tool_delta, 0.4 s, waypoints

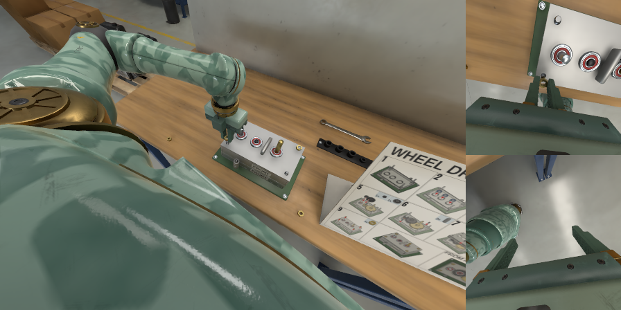R 445 409 -355, 1 100 -1, 77 -1 -64, 110. L -19 409 305, 0 100 0, 85 0 -53, 16. Base. Head 40 60. Camera 539, 0 87 50, 100 0 0

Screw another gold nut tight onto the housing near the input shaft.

R500500500 L502501513500500500484 B500500500
